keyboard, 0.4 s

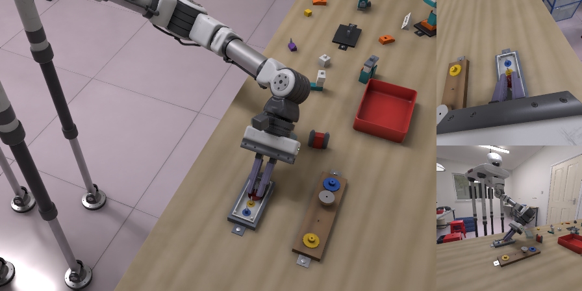R 83 805 597, -31 66 -68, -91 0 41, 11. Camera 835, 0 75 67, 100 -1 0

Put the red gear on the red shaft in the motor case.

> f1 z15
